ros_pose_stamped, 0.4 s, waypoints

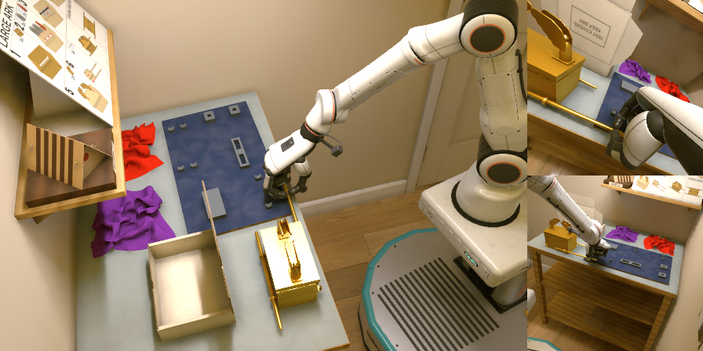R 499 -283 26, 4 15 -99, 95 -30 -1, 0, tips 24 55 155, 26 77 157, 10 64 89, -14 62 80, -31 59 72. Camera 885 507 1136, -25 -61 -76, -89 44 -6
pose: {position: {x: 0.4991, y: -0.2835, z: 0.0259}, orientation: {x: -0.803, y: -0.590, z: -0.061, w: 0.051}}
gripper: {position: 0.0000}
thumb: {thumb_x: 0.0242, thumb_y: 0.0547, thumb_z: 0.1549}
index: {index_x: 0.0262, index_y: 0.0772, index_z: 0.1573}
middle: {middle_x: 0.0096, middle_y: 0.0641, middle_z: 0.0889}
ring: {ring_x: -0.0140, ring_y: 0.0616, ring_z: 0.0795}
little: {little_x: -0.0314, little_y: 0.0592, little_z: 0.0721}

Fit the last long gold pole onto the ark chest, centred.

pose: {position: {x: 0.5129, y: -0.2265, z: 0.0172}, orientation: {x: -0.801, y: -0.590, z: -0.079, w: 0.067}}
thumb: {thumb_x: 0.0272, thumb_y: 0.0668, thumb_z: 0.1498}
index: {index_x: 0.0290, index_y: 0.0633, index_z: 0.1484}
middle: {middle_x: 0.0095, middle_y: 0.0641, middle_z: 0.0888}
ring: {ring_x: -0.0143, ring_y: 0.0615, ring_z: 0.0795}
little: {little_x: -0.0309, little_y: 0.0592, little_z: 0.0720}
